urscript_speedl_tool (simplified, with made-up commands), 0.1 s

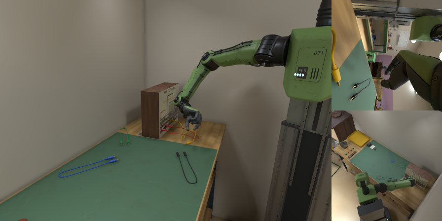R 130 366 932, -30 47 -83, 87 -23 -44, 9, tips 15 30 125, 15 64 125, 6 43 74, -10 40 66. Base. Camera 478, 0 28 96, 100 -1 0

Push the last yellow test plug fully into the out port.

speedl(in_tool([0.082, -0.015, 0.044, 0.00, 0.00, 0.00]), a=5)
rq_move(232)
set_thumb([0.000, 0.000, 0.000])
set_index([0.000, 0.000, 0.000])
set_middle([0.000, 0.000, 0.000])
set_ring([0.000, 0.000, 0.000])
set_base([0.000, 0.000, 0.00])
